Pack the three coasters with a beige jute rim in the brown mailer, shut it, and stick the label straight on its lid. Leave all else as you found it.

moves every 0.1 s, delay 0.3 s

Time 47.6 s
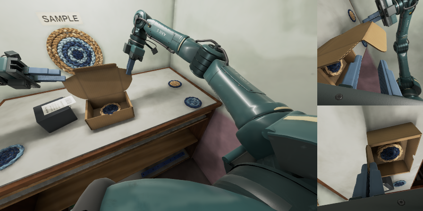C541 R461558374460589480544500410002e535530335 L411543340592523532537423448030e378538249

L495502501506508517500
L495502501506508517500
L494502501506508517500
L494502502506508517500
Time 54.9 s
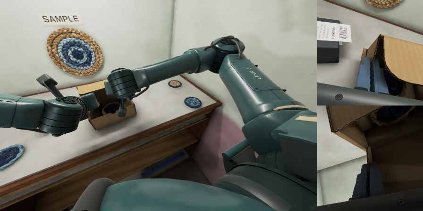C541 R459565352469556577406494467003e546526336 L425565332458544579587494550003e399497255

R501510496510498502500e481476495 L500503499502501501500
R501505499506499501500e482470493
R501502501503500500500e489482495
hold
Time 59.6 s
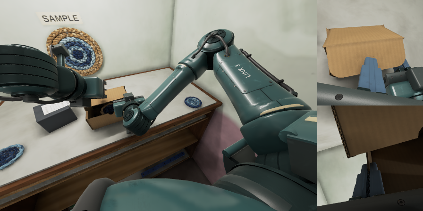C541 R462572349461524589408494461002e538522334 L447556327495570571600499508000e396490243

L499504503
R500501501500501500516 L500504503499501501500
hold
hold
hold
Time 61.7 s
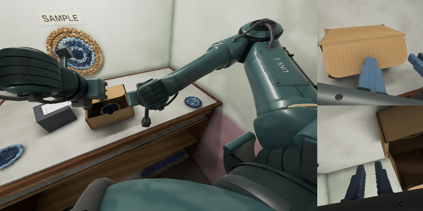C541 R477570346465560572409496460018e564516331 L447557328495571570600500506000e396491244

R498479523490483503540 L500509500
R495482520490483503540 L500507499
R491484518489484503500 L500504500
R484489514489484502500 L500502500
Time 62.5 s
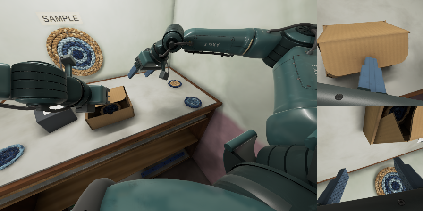C541 R474555364436572528436472429087e580519326 L447562328495571571600500506000e395493247

R448513497486487497500
R449513497487487497500
R453512497488489497500
R459518496491491498500
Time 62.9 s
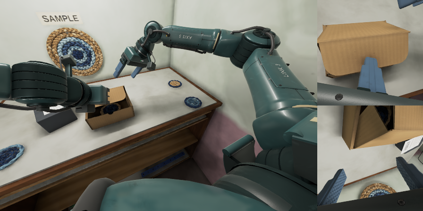C541 R457557365436576500451459424091e560522333 L447562328495571571600500506000e395493247

R467525495493494499500
R481529493
R491528491499500500500
R500521491
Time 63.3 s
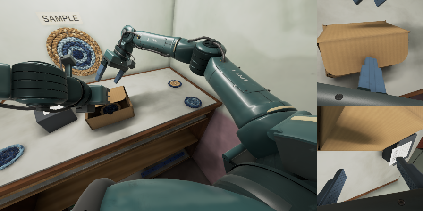C541 R437564363441577476462447424091e531528334 L447562328495571570600500506000e396493247

R503513493500500500500
R503506495
hold
hold
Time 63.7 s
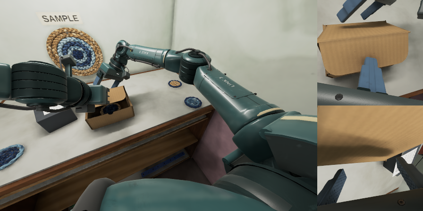C541 R432575359442576472463445425091e526534334 L447562328495571570600500506000e395493246

hold
R500502501 L499503502
R499503502501501500500e499497500 L497507503
L497509504
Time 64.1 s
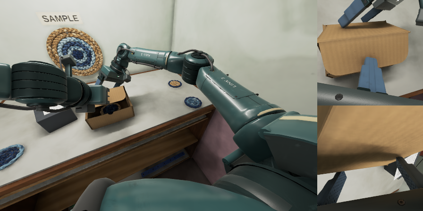C541 R432576358442576472464445425091e528535334 L447562328495571570600500506000e395493247

R500502500 L497510504
L498510504e500503505
R500502501 L498510504e501503505
L498510505e500504505
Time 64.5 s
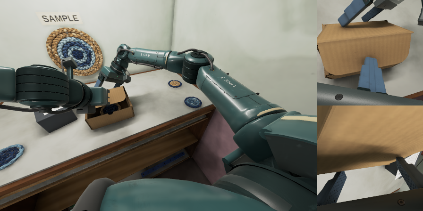C541 R432577358442576473463445425091e528534334 L446564329495571571600500506000e395495248

R500502500 L497509505e499506505
R500503499 L497508505e499505504
L498508503e499505504
R500504500 L499509502e499504503
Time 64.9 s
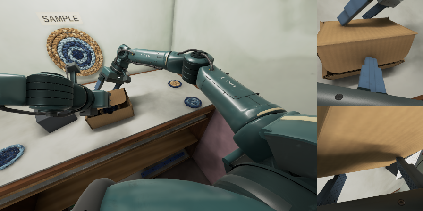C541 R432578359442577473463445425091e528535334 L445568331495571571600500506000e395496250

R500505500 L499509501e499504503
R500506499 L499509501e499505504
R500506499 L500509500500500500500e499504504
R500507498 L500509499
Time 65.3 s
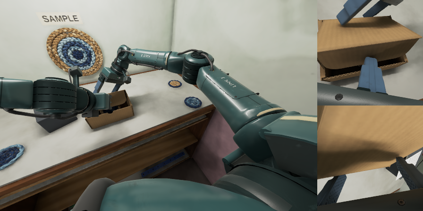C541 R432578359442577473463446425091e528535334 L445570332496571571600500506000e395498251

R500507498 L501507498
R500507498 L501505497
R500507498 L501504497
R500506498 L501504498
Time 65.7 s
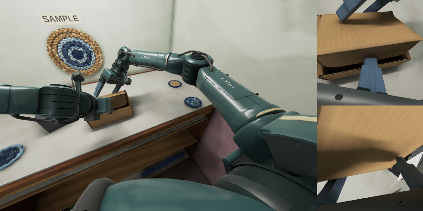C541 R432579359441577474463446424091e528536334 L445574331496570571600500506000e395500253

hold
L500501500
R500504498
hold
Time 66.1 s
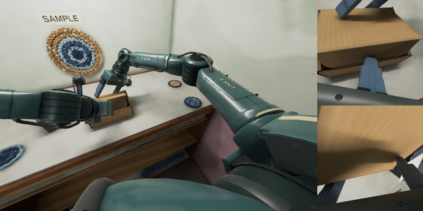C541 R432581359441576474463446425091e528536334 L445576330496570571600500506000e394501253

hold
R499507500499500498500 L501500498
R499510501 L502499496
R499511501 L504495492
R499511501 L505490491499500500500
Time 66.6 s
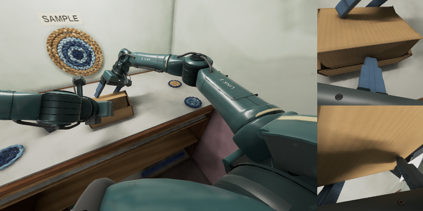C541 R432581359441576473463445425091e528537334 L446576330496571571600500506000e394501253

L501483501496501500500
L497477515493502500500e508483492
L493476524491503499500e509486496
L493479526491503499500
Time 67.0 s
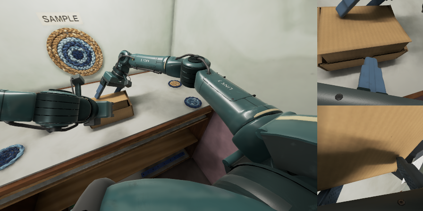C541 R432583359442576472463444426091e527538334 L447574327496571570600500506000e394500252

L491491524493503499500
L491505521494502500500
L495516511
L500521501
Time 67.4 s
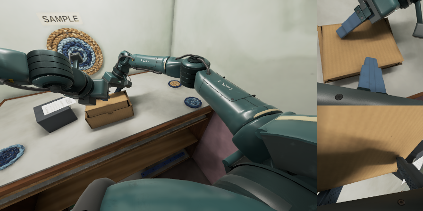C541 R432583359442576472463444426091e526538334 L445565335498578562600500503000e397495250

L502522495500500500500
L501521496
R498501504 L501519498e502504505
R497494506 L501517498
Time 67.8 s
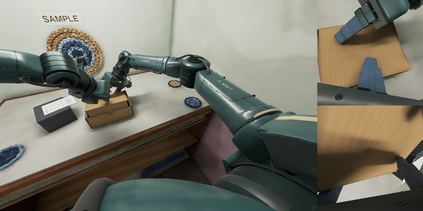C541 R432584359442576472463444426091e526538334 L443569339500582557600500501000e397499255

R497484505 L500512499
R499476504500501500460 L500509499
R503466503499504501460 L500505499
R504461501498507503460
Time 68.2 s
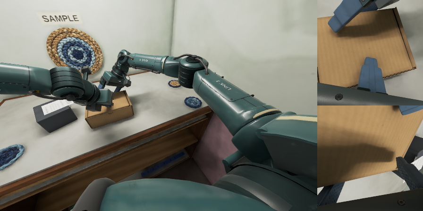C541 R431583360442577472462445425091e525538334 L444577338500582558600500501000e398501256

R490468495497511505466
R472480488496513506500 L500501499
R459492483496514506500 L500493499
R457501482497513505500 L498483500499501500500
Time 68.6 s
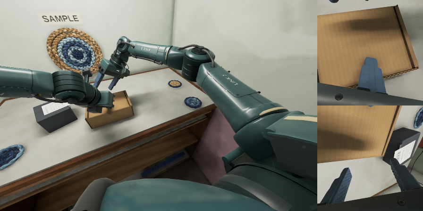C541 R432570361439575475459443428070e527532334 L444579338500581558600500501000e398501257

R459510481498511504500 L489473500500507500500
R463517483498508504500 L478471499500513500500
R473517488499505503500 L469479498500517500500
R484512493499503502500 L467487498500519500500
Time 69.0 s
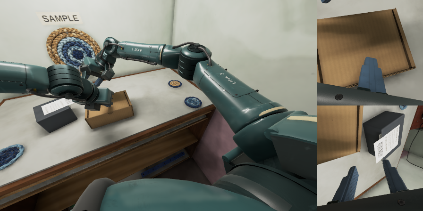C541 R415566354429569485451436441045e524530332 L443574338500582557600500499000e397500256

R493505497500502501500 L466492498500520501500
L466493497500520501500
R500500500 L466493497499520501500
R500500501 L465493497499521501500
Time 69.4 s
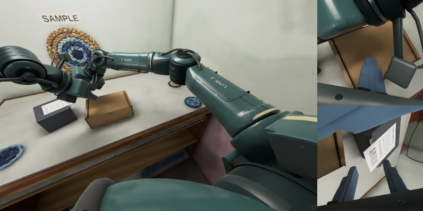C541 R405572350425566489449433446045e517533330 L431566337515582555597500475000e386504245

L466493497500521501500
L466493496500520501500
L466493496500520501500
L465493496500520501500
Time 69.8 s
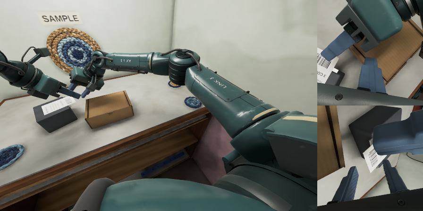C541 R405572350425566489449433445045e516533330 L417563335529583547585500448000e378514239

L466493496500520501500
L467493496499519501500
L474495497499515501500e507499514
L483497498500510501500e505499510
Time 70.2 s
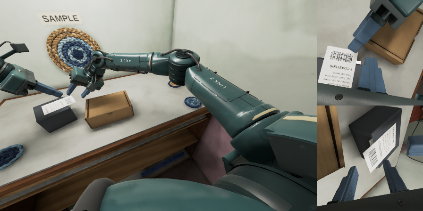C541 R405572350425566489449433445045e516533330 L402560333541583537567500426000e375521238

L492498499500506501500e504498506
Le502499502
hold
hold
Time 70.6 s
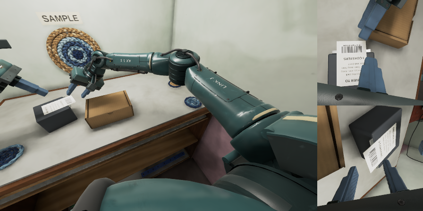C541 R405572350425566489449433445045e516533330 L393557332547584528551500414000e377522243

R496501499 L502500496
R492503499500501500500 L506501490
R485507497500502500500 L511503482
R480510497500502501500 L515504476
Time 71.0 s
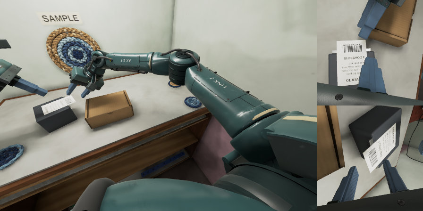C541 R405572350425566489449433445045e516533330 L393557332547584527550500414000e378522244

R481512497500502501500 L517504474
R484511498 L517504474
R489508499 L514503479
R493505499 L509502486
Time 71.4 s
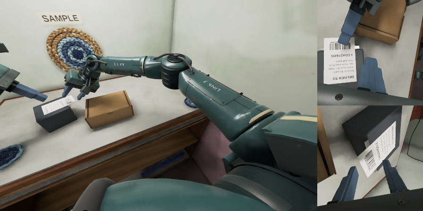C541 R399575349425565491449433447045e511535327 L398559324547584527550500414000e374522236

R498497501 L504501493
R500489501 L502500498
R501486502
R501488501
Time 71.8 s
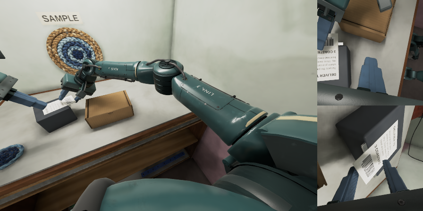C541 R394578348425565491448433447045e505538324 L403560316547584527550500414000e371523228

R501494501
hold
hold
R500500500500500500465
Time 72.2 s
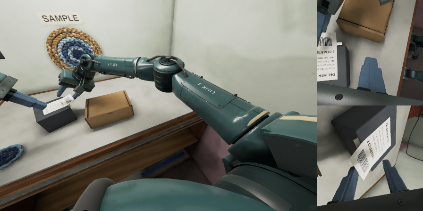C541 R395573349424565492448433447045e505535324 L403560316547584527550500414000e371523227

hold
hold
hold
hold
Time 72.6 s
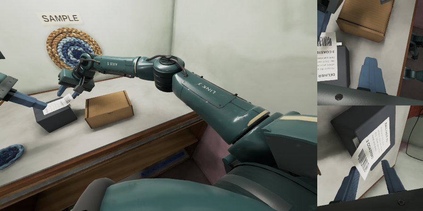C541 R395573349424565491448433447036e505535324 L403560316547584527550500414000e371523227

hold
hold
hold
R500500500500500500497
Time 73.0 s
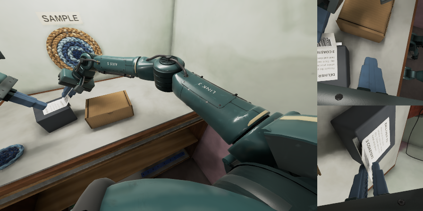C541 R395573349424565491448433447010e505535324 L403560316547584527550500414000e371523227

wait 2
R500500500500500500497
R499498499
R498493498
R496485496
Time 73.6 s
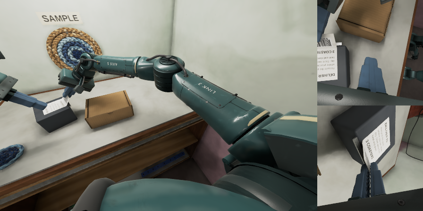C541 R395573349424565491448433447004e505535324 L403560316547584527550500414000e371523227

R494476493
R492470492
R492467492
R497467492500501500500
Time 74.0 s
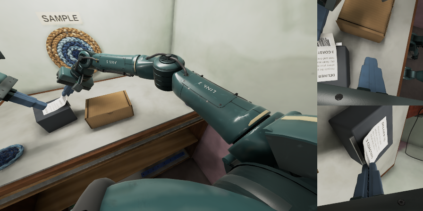C541 R394570348425565491448433447000e505533324 L403560316547584527550500414000e371523227

R506469493501502500500
R521477498501505500500e528472512
R537490503500508500500
R548502506500510500500
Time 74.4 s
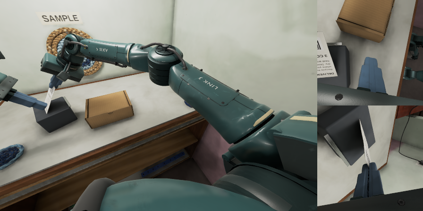C541 R392556345424565492448433447000e502526321 L403560316547584527550500414000e371523227

R553506506500511500500
R553506505500511499500
R553506505499510499500
R552506505500510499500
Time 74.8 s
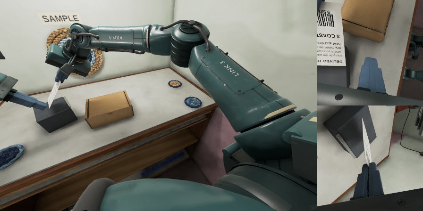C541 R405551345424565501443433452000e519515327 L403560316547584527550500414000e371523227

R552506505500510499500
R545505504500509499500
R533504503500507500500
R519503502500504500500
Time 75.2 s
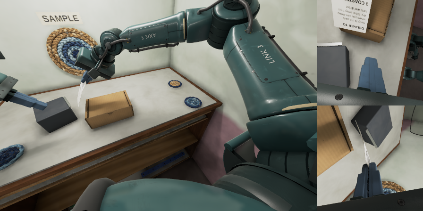C541 R427553348425565513436433462000e541504328 L403560316547584527550500414000e371523227

hold
hold
R500500500
R500500500
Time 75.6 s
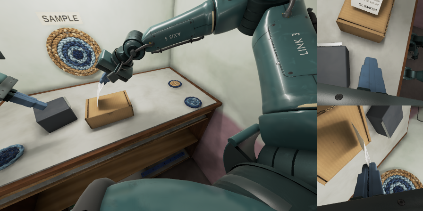C541 R441555349426564520433433468000e552498324 L403560316547584527550500414000e371523227

R499502500 L502501502
R497506499e494497499 L507503507
R499512499499500499500e494498499 L516506515
R505517502e500504503 L526509523
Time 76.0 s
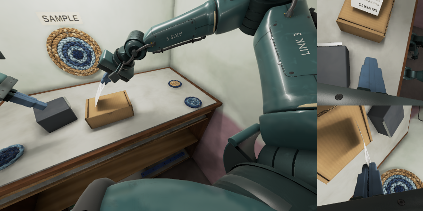C541 R442555349426565520433433469000e553498324 L403560316547584527550500414000e371523227

R511522505e508513507 L534511530
R514524507e513517509 L537512533501500500500
R513524505e513520510 L537513533
R510522504e510521510 L536513532
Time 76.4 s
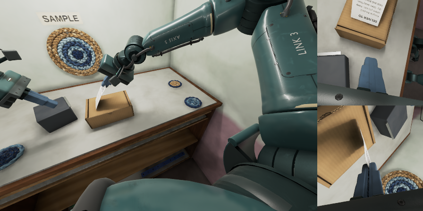C541 R442558349427565520432433469000e551498324 L408562321547584527550500414000e373523233

R506519503e507518508 L533515528
R504514502e504512505 L525517520
R502508501e503508503 L516518513
L510517507
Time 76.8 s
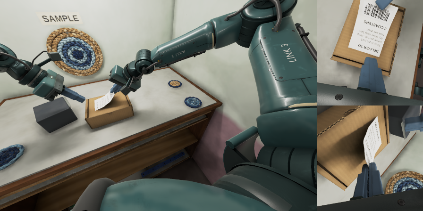C541 R447568351427565520432433469000e556506328 L423567334547584527550500414000e380523248

L507514504
L505510501
L502506501
hold
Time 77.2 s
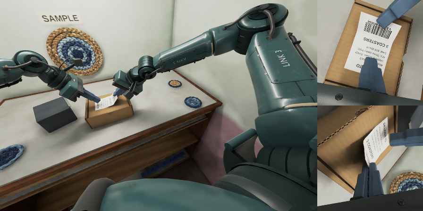C541 R449573352427566520432433469000e557510330 L432575342547584528550500414000e384525255

L500501500
hold
hold
L500502500
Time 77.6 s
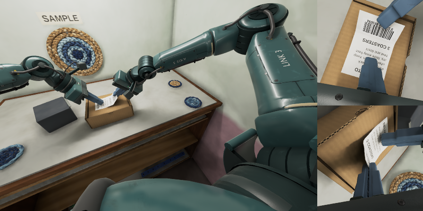C541 R449573352427566520432433469000e557510330 L434578343547584528550500414000e385527256

L500503500
hold
L500504500
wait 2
R500501500500500500516
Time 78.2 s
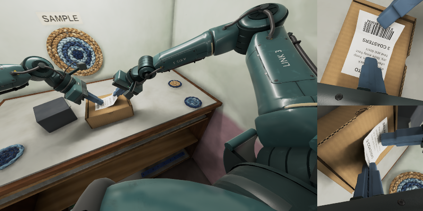C541 R448573352427565520432433469000e557510330 L434578343547584528550501414000e385527256

hold
hold
L500503500
R501500500
